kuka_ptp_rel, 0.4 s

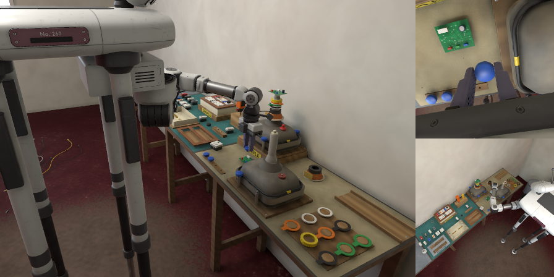R joints -67 92 95 119 90 85 128, 658 56 898, -1 -1 -100, 0 -100 1, 28. Torso joints 666. Base. Camera -27 -864 1470, 42 80 -43, 89 -46 2

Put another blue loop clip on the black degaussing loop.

PTP_REL {A1 15.02, A2 1.11, A3 -2.16, A4 -11.58, A5 -2.73, A6 1.70, A7 -3.38}
GRIP(17.5)
